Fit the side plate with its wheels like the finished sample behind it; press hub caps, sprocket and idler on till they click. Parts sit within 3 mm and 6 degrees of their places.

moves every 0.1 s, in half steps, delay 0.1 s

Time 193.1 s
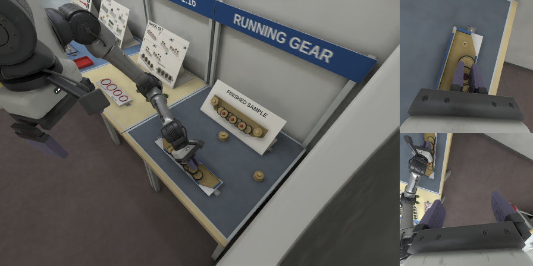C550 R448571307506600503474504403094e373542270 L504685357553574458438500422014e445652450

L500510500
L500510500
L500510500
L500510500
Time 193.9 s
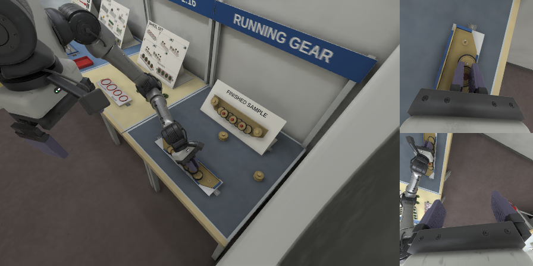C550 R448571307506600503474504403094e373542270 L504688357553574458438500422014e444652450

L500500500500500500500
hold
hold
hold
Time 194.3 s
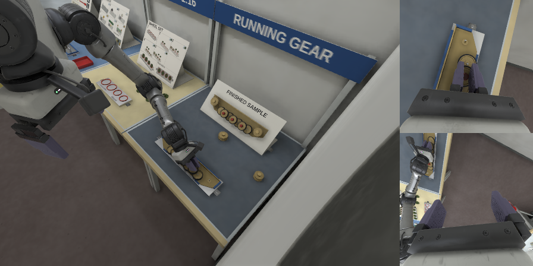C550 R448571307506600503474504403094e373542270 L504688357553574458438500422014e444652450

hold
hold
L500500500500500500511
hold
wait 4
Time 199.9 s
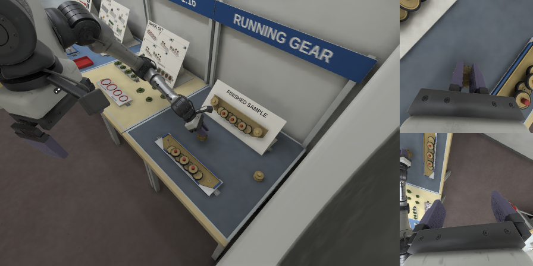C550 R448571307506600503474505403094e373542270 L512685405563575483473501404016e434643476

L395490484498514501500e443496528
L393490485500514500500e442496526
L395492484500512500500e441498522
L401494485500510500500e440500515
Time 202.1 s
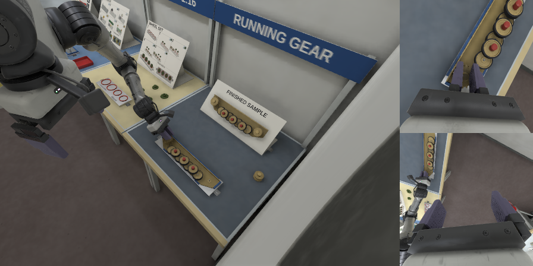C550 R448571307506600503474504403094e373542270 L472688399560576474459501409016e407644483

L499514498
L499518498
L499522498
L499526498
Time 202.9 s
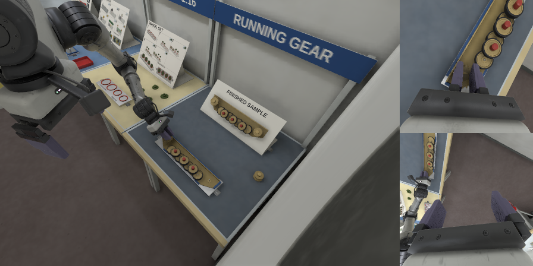C550 R448571307506600503474505403094e373542270 L472689399560575474459501409016e407644484

hold
hold
L499500498498500501511
hold
hold
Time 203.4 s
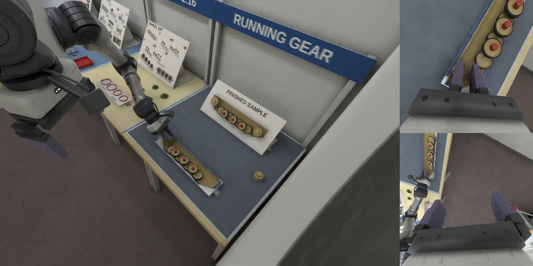C550 R448571307506600503474505403094e373541270 L472689399560576473459500409016e407643484

L499500498
hold
hold
hold
hold
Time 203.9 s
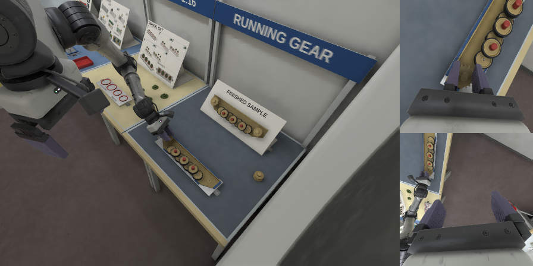C550 R448571307506600503474504403094e373541270 L472689399560576473459500409027e408643484

L512486496
L528472490
L561472480498498501500
L586480470e574516464
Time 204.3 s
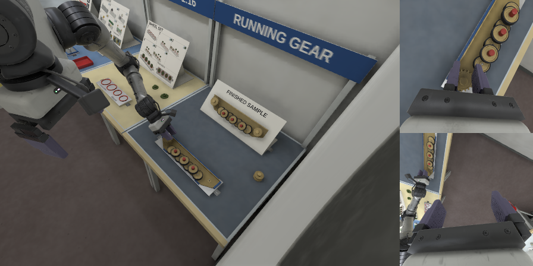C550 R447571307506600503474504403094e373541270 L476685398560576473459500409027e411643483

L604484463500496500500e581518451
L606488463500496500505e581514448
L608490465500496500500e580510446
L606490466500494500510e577506443
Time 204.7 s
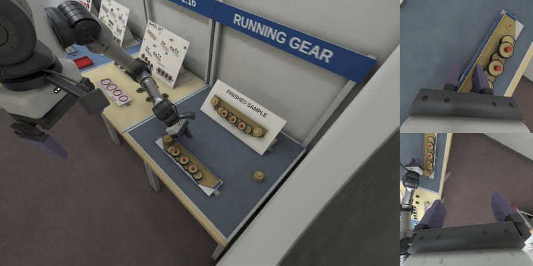C550 R448571307506600503474504403094e373541270 L498682390560576474462499408027e428646474

L605490465500494500500e572502440
L604490463500496500514e568500438
L605490465500496500500e567496433
L606490466502494499504e566492432
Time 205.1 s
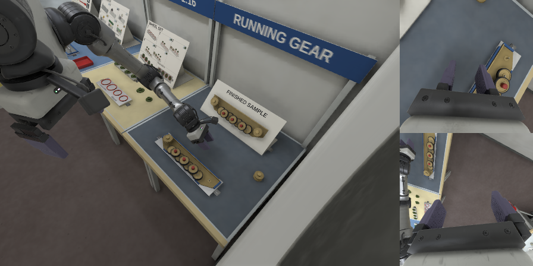C550 R448571307506600503474504403094e373541270 L521680383561576477465499406042e443647462

L606492466e563488429
L603492466500496500500e561486426
L599492467500496500500e557482424
R500500500 L590492469500496500500
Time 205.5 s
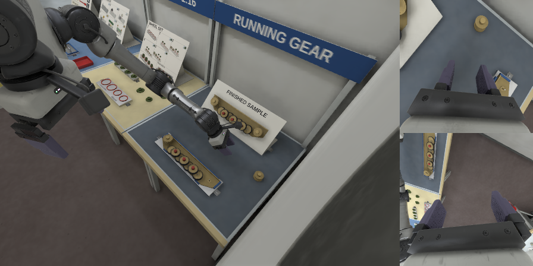C550 R448571307506600503474504403094e373541270 L544678376561576479469500405046e457645446

L570494475
L545496482
L519500492
hold
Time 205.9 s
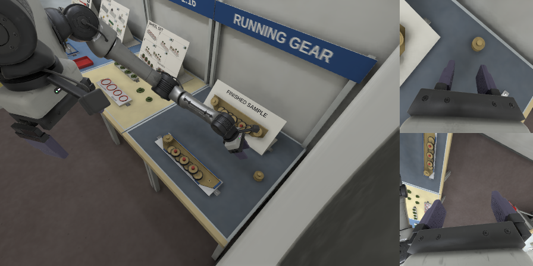C550 R448571307506600503474504403094e373541270 L557677371562576480470500405046e467640434

hold
hold
R492500509
R482500519
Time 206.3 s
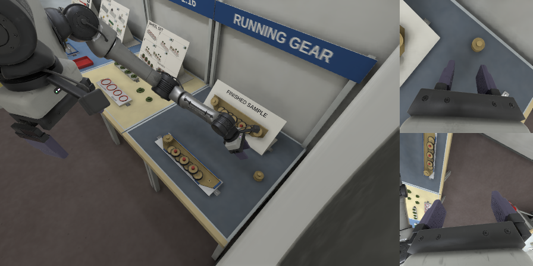C550 R447571307506600503474504403094e373542270 L557677371562576480470500405046e467640433

R471500528
R466500535
R471500531
R481500521
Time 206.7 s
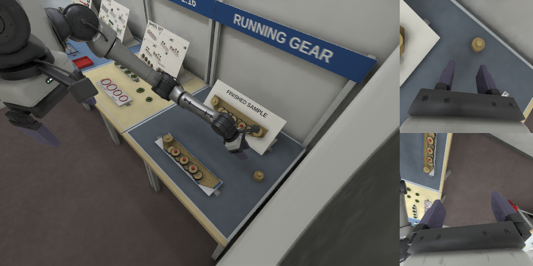C550 R441571313506600503474504403094e371541269 L557677371562576480470500405046e467640433

R490500510
hold
hold
hold
B504500500
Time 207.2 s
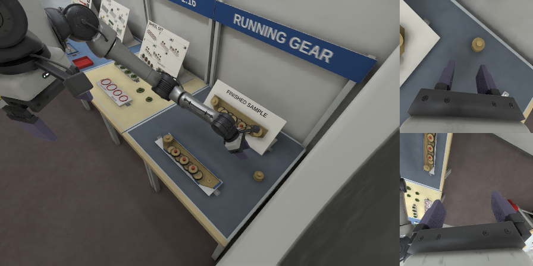C550 R439571315506600503474504403094e370540269 L557677371562576480470500405046e467640433

B516499500
B532499500
B545500500
B550500500
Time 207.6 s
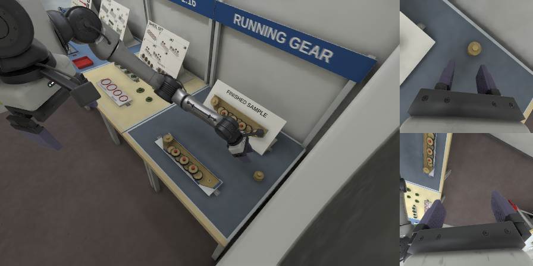C550 R445571309506600503474504403094e375540264 L563678365562576480470500405046e471640429

B547499500
B536499500
B519500500
hold
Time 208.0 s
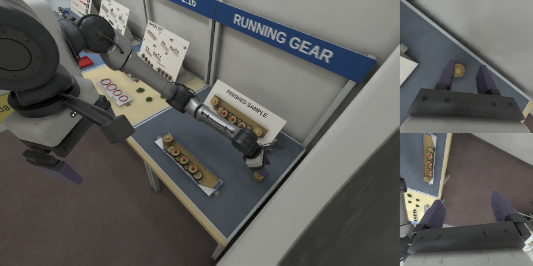C550 R458571295506600503474504403094e388540250 L576677350562576480470499405046e485640415

hold
hold
hold
hold
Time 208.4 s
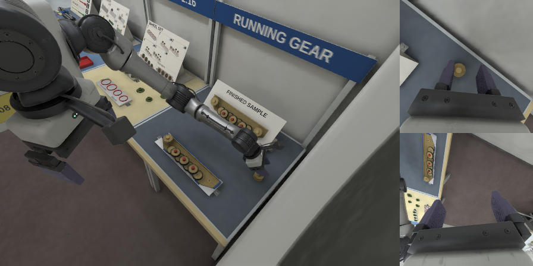C550 R458571296506600503474504403094e389540249 L576677351562576480470500405046e485640414

hold
hold
hold
hold
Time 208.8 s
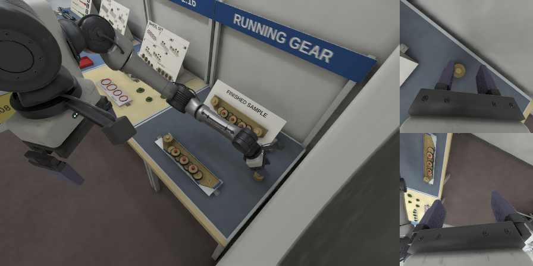C550 R458571296506600503474504403094e389540249 L576677351562576480470500405046e485640414

L502494503
L505492503500502500500
L513516507499508496500
L515544509498512494500
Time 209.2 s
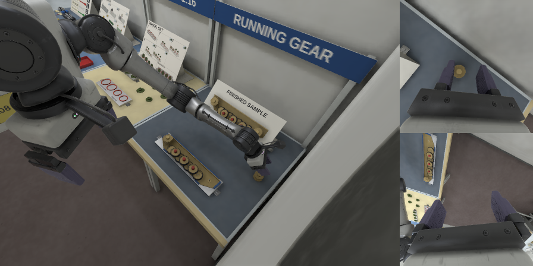C550 R458571296506600503474504403094e389540249 L577676352562576479469500405046e486639414

L509548508499510496500
L505534503
L503516500
hold
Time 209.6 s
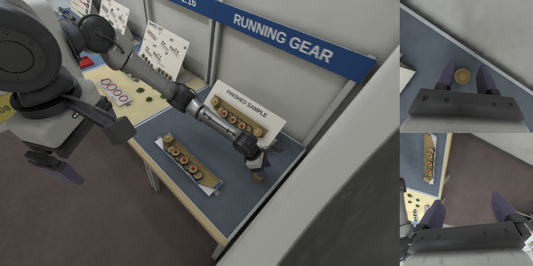C550 R458571296506600503474504403094e389540249 L579685353563574475463500407046e486640414

hold
hold
hold
L500512503500500500486
L498524504
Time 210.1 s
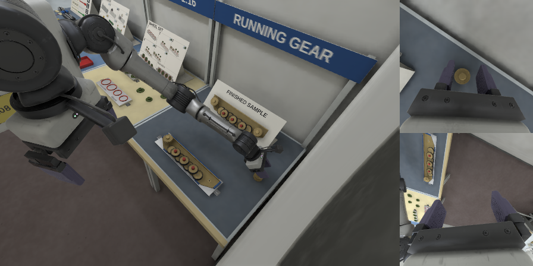C550 R458571296506600503474504403094e389540249 L579685353563574475463500407046e486640414

L498530504
L498530504
L500522500
L500514500
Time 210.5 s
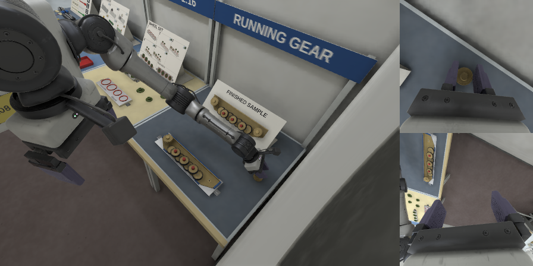C550 R458571296506600503474504403094e389540249 L579691354563574475463500407032e485641413

hold
hold
L500502500500500500468
hold
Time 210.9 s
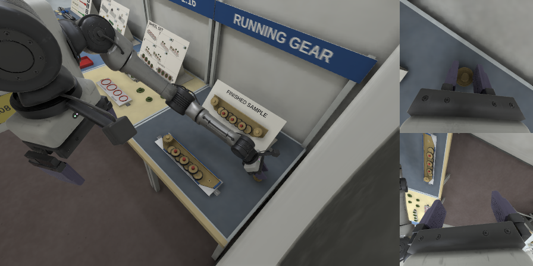C550 R458571296506600503474504403094e389540249 L579693354563574475463500407032e485641412

L500500500
hold
hold
hold
hold
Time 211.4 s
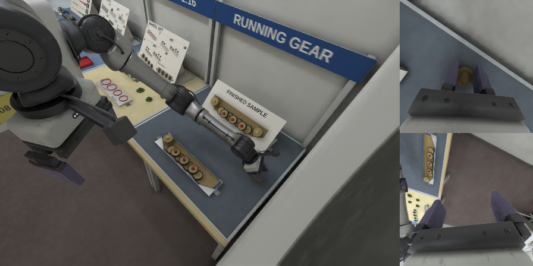C550 R458571296506600503474504403094e389540249 L579693354563574475463500407032e485641412

hold
hold
hold
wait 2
L493486498
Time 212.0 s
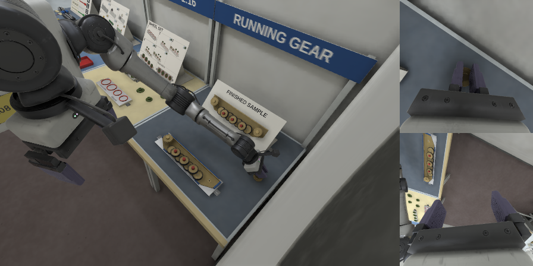C550 R458571296506600503474504403094e389540249 L579693354563574475463500407017e485641412

L482472497500502500500e489506519
L451468493500506500500e474516538
L422474488500510500500e463522553
L402482486500512500500
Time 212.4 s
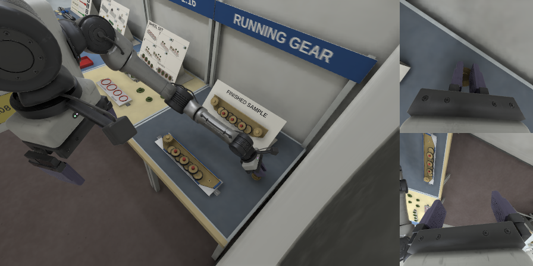C550 R458571296506600503474505403094e389540249 L574688353562574474462500408017e482642416

L398486484500514500500
L397488483500516500500
L397490483498518501500e458514544
L397490483498518501500
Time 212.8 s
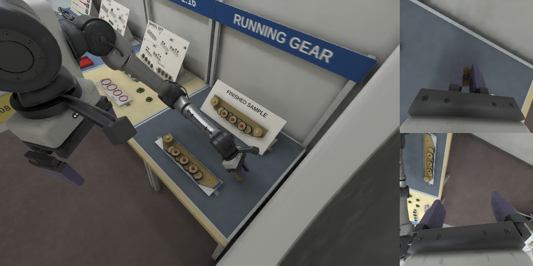C550 R458571296506600503474505403094e389540249 L553684350560574468453501412017e474646428

L397492483500516500500
L405494484500514500500
L415498486500510500500e463514517
L440506489
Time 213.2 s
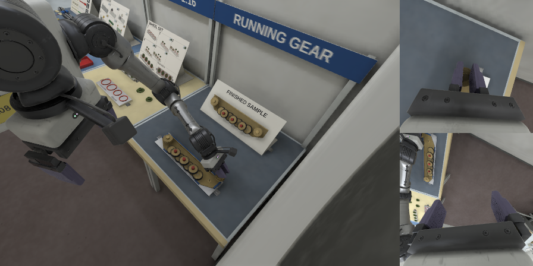C550 R458571296506600503474505403094e389540249 L531682347556574462443500418017e465648436

L465514492
L488510497498502501500
hold
hold
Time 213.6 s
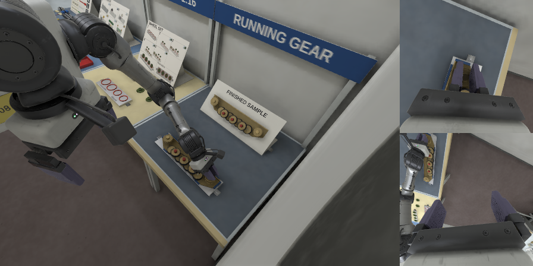C550 R458571296506600503474504403094e389540249 L522684345555574460441500419017e461651437

hold
hold
L500502500
L500506500
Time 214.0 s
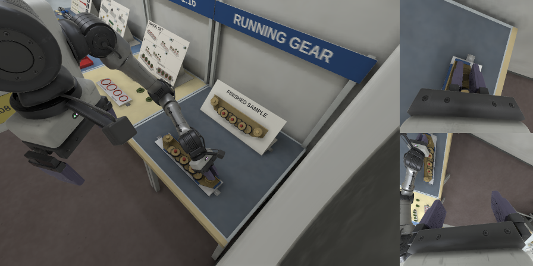C550 R458571296506600503474504403094e389540249 L522684345554574460441499420017e461650437

L499510498
L500510500
L500510500
L500510500
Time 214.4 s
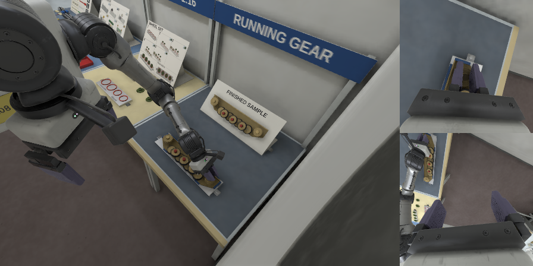C550 R458571296506600503474504403094e389540249 L522686345554574460441499420017e460651437

L500512500
L500510500
L500510500
L500510500
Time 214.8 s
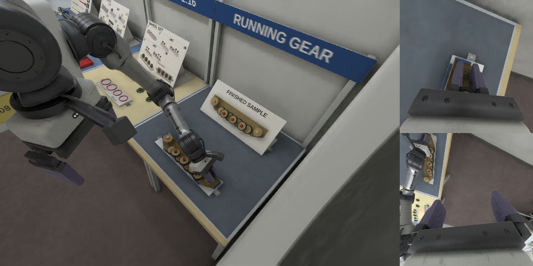C550 R458571296506600503474504403094e389540249 L522688345554574460441499420017e460651437

L500514500
L500518500
L500524500
L500528500
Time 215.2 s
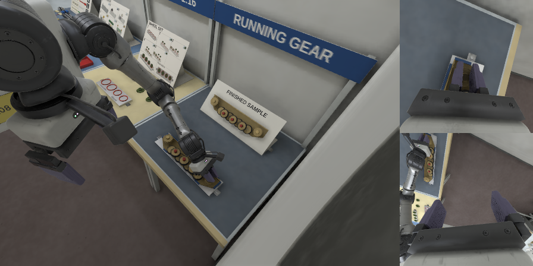C550 R458571296506600503474505403094e389540249 L522688345554573459441499420017e460651437

L500530500
L499500498
hold
L500500500
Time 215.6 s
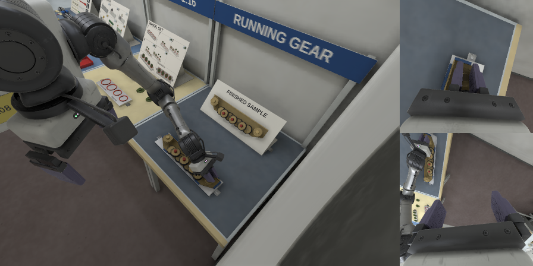C550 R458571296506600503474504403094e389540249 L522689345554574459441499420017e460651437

L500500500
hold
hold
L500500500500500500511
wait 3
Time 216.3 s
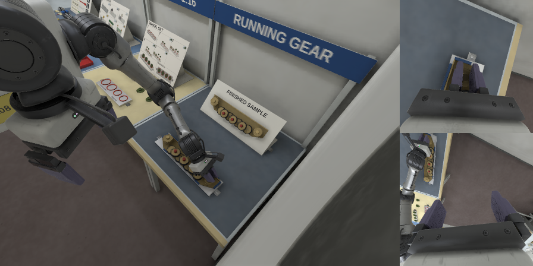C550 R458571296506600503474504403094e389540249 L522689345554574459441499420017e460651437

hold
hold
hold
hold
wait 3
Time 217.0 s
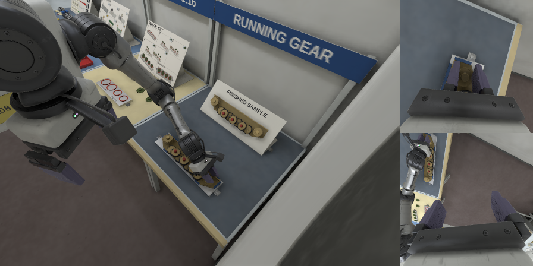C550 R458571296506600503474504403094e389540249 L522689345554574460441499420028e460651437

hold
L498482501
L495460504502500499510
L480436516e503486526
L463426530500500500528e494482541
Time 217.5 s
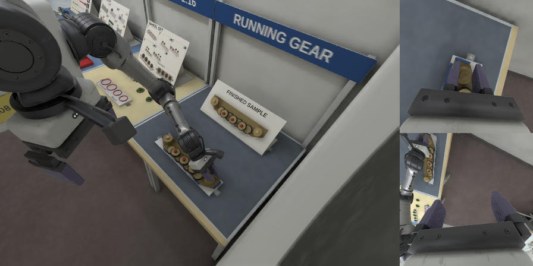C550 R458571296506600503474504403094e389540249 L521683346555574460441500420028e461650438

L449428538e489480550
L447438540500500500531e486480550
L457456529e487484538
L472474520e492488525
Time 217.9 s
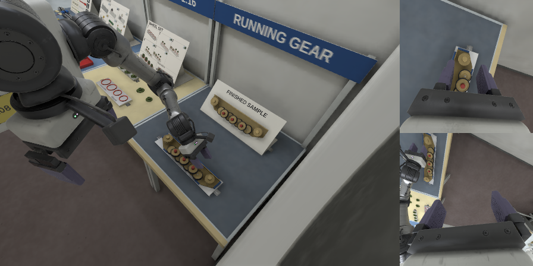C550 R458571296506600503474505403094e389540249 L511668354554574460440500420052e459646448

L488488510e494496512
L495496504
hold
hold
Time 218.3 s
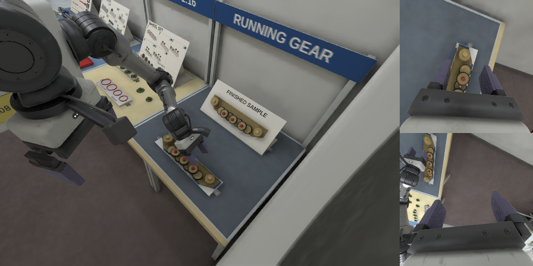C550 R458571296506600503474505403094e389540249 L508666356554574460441500420060e458644451

hold
hold
hold
hold
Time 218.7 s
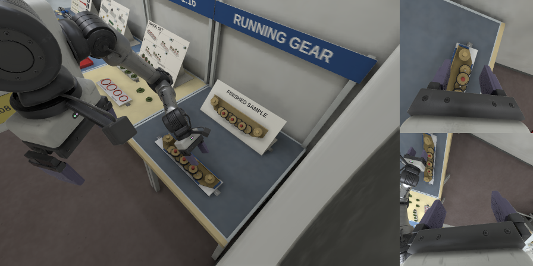C550 R458571296506600503474504403094e389540249 L508666356554574460441500420060e458645451

hold
hold
hold
hold
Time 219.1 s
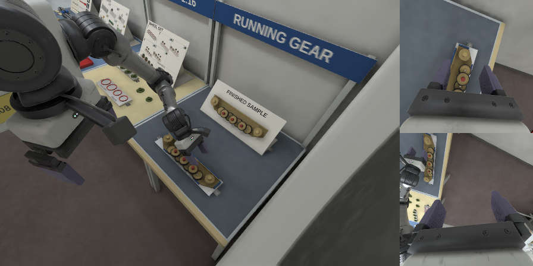C550 R458571296506600503474504403094e389540249 L508666356554574460441500420060e458645451

done
